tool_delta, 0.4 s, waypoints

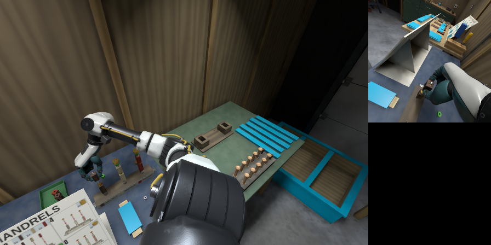R -353 585 366, 16 97 -21, -79 0 -62, 5, tips 16 33 124, 16 61 125, 7 45 63, -10 43 56, -22 42 50. Base. Head -79 40. Camera 1559, 0 64 77, 100 0 0

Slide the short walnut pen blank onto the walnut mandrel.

R493500529500500500495t502516495i502484494m500500500r500500500l500500500 B500500500 E501500
